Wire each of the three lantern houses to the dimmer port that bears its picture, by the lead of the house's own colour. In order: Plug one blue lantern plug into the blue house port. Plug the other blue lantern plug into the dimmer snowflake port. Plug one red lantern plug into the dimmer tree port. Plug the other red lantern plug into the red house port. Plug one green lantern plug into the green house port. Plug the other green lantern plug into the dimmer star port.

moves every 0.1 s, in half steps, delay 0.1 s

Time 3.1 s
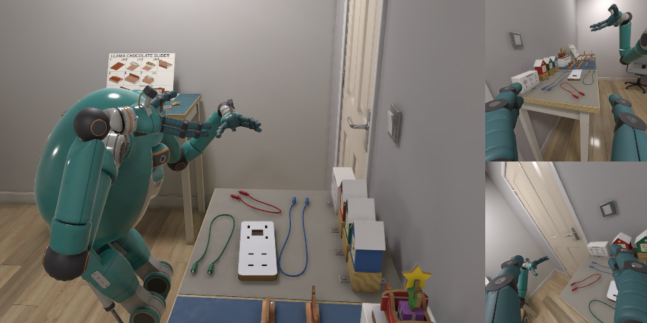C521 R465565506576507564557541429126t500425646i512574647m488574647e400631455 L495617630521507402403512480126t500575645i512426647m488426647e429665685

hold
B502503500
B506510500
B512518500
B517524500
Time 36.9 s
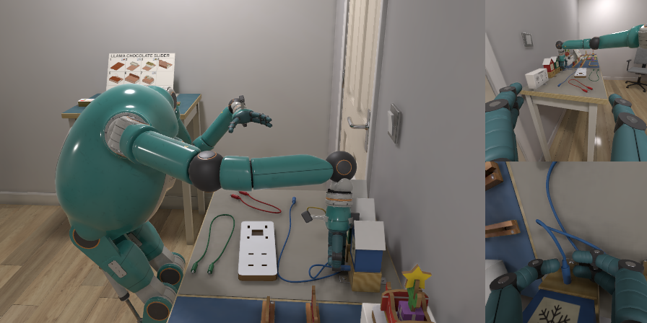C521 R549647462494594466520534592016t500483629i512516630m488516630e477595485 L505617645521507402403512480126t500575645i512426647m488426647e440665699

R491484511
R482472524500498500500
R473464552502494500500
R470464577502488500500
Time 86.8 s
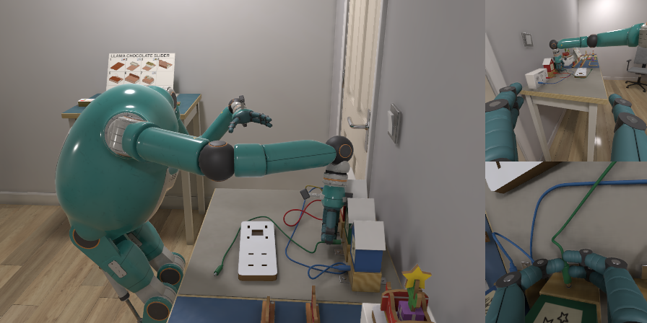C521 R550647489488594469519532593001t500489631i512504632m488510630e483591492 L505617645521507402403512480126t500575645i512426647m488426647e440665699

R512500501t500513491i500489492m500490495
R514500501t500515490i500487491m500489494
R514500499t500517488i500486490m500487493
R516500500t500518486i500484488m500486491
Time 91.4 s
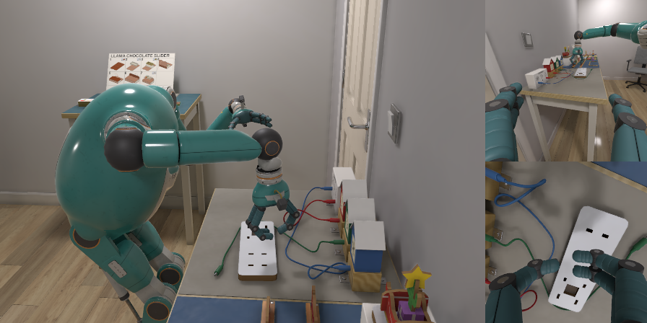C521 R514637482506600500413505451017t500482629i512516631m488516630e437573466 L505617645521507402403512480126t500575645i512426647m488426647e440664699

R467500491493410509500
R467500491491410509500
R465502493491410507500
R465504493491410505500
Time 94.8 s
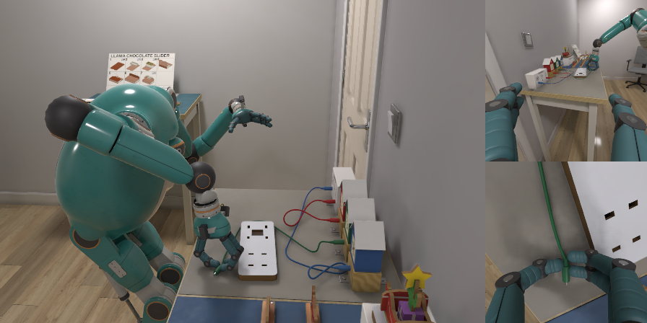C521 R483653474518598493591481464005t500488630i512508631m488511631e409557471 L505617645521507402403512480126t500575645i512426647m488426647e440665699

Rt500503498i500498498m500497498
Rt500508496i500496497m500492497
Rt500507496m500493497
Rt500507496m500493497
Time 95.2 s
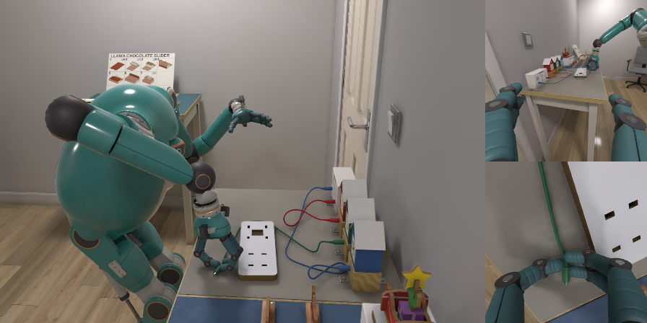C521 R483653474518598493591481464002t500489629i512506629m488510630e409557470 L505617645521507402403512480126t500575645i512426647m488426647e440665699

Rt500507496i500496498m500493497
Rt500508495m500492497
R500502500
Rt500509494i500495497m500491496
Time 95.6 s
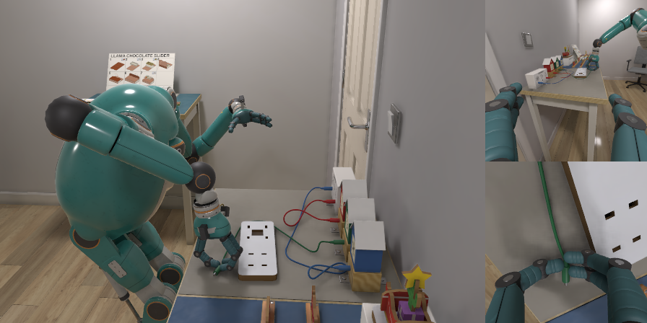C521 R483653474518598493591481464002t500489629i512505629m488510630e409557470 L505617645521507402403512480126t500575645i512426647m488426647e440665699

Rt500510494
Ri500494497
Rm500490496
Rt500511493i500494497m500489495
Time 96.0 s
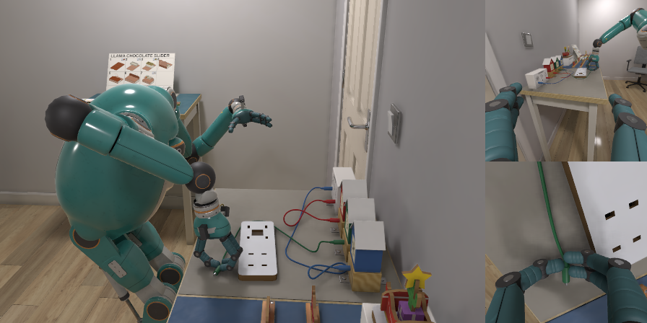C521 R483653474518598493591481464001t500489630i512505629m488510630e409557470 L505617645521507402403512480126t500575645i512426647m488426647e440665699

R500498500t500512492i500493496
R502484502
R505464507500504500500t500513491i500493496m500488494
R519450528502524502500e502506496
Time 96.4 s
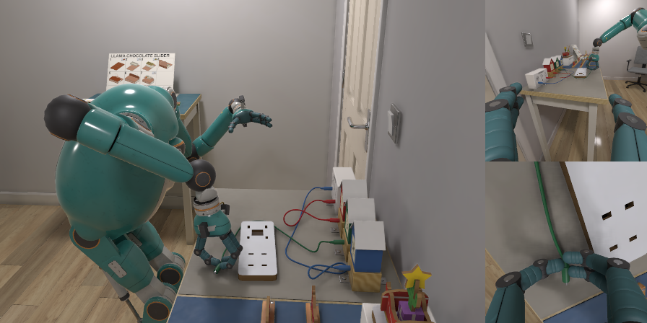C521 R484650474517598493591481463001t500489630i512504629m488509630e407557471 L505617645521507402403512480126t500575645i512426647m488426647e440665699

R533446549502548502500t500514490i500492495m500487493e527518487
R544460561502568502500e556530479
R548476563504580502500t500515489i500492495
R548488563504588502500
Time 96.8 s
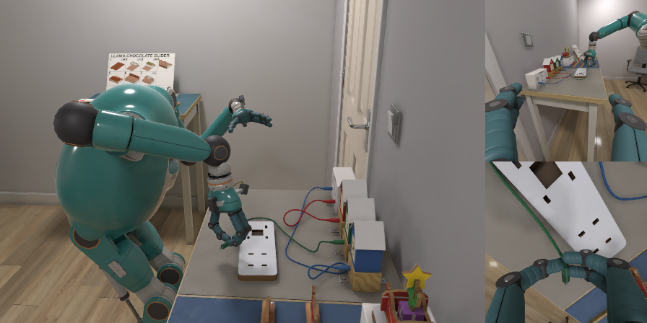C521 R492641486511599488565483426000t500489630i512503629m488509630e418562467 L505617645521507402403512480126t500575645i512426647m488426647e440665699

R546492561504592502500t500516489i500491495m500486493
R543496556504592500500
R541496552504592500500t500517488i500490494m500485492
R539498550504592498500
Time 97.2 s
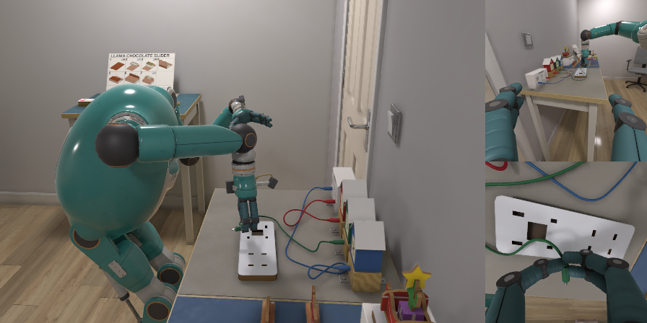C521 R501639498501599486505486401000t500489631i512503629m488509631e438573466 L505617645521507402403512480126t500575645i512426647m488426647e440665699

R539498550504592498500t500518486i500489493m500484491e571532513
R538498548504592498500e563522516
R536500546504592496500t500519485i500488492m500483490
R534500544502590496500
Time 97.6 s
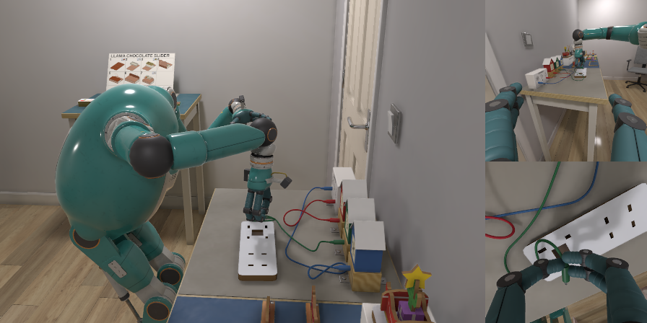C521 R509639509494599491442489420000t500489631i512503629m488509631e452579469 L505617645521507402403513480126t500575645i512426647m488426647e440664699

R536502546502590496500
R536500546502592496500t500520484i500488492m500482489
R536500546502592496500
R536500546500592496500e538506522
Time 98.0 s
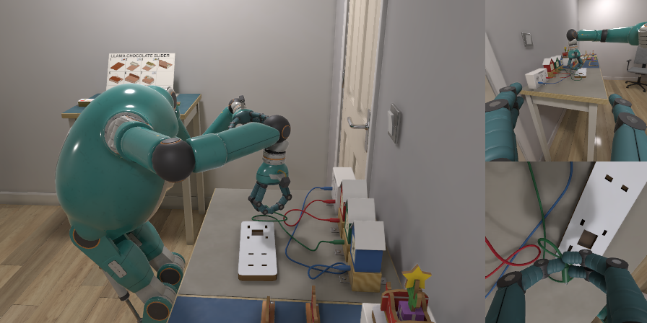C521 R517639519492600497404492474000t500490631i512503629m488509631e462583474 L505617645521507402403512480126t500575645i512426647m488426647e440664699

R536502546500592496500
R536502546500592496500
R536502548498590496500
R537504550498590496500
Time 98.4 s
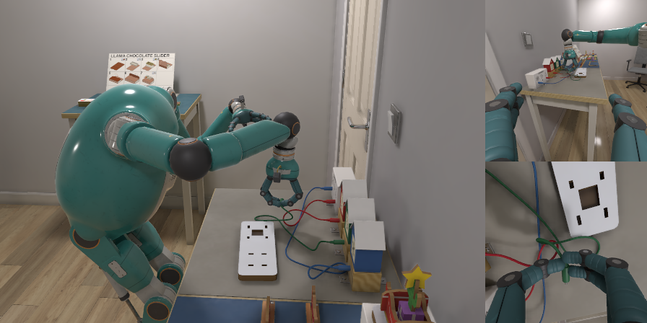C521 R524640529495600501408495539000t500490631i512503629m488509631e470585479 L505617645521507402403512480126t500575645i512426647m488426647e440665699

R541504552498592496500
R543506554498592498500
R545508557496590498500
R550512563496592500500e552504559
